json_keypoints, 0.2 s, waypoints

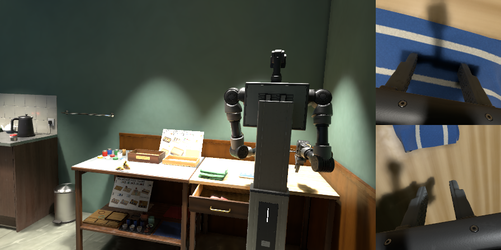R 355 -196 912, 37 9 -92, 93 3 38, 33. L 408 35 816, 16 1 -99, 1 -100 0, 62. Base. Camera -1644 58 1423, 95 28 -12, 28 -96 3
{"right": {"points": [310.3, -206.4, 1022.5, 330.4, -196.8, 901.6, 379.8, -195.2, 921.7]}, "left": {"points": [389.0, 33.9, 934.5, 408.8, -6.2, 816.0, 407.9, 75.4, 816.3]}, "base": [0.0, 0.0, 0.000]}

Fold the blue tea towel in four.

{"right": {"points": [310.4, -206.4, 1022.5, 330.5, -196.8, 901.6, 379.9, -195.3, 921.6]}, "left": {"points": [389.2, 33.8, 932.9, 409.2, -3.4, 814.4, 408.3, 72.2, 814.6]}}
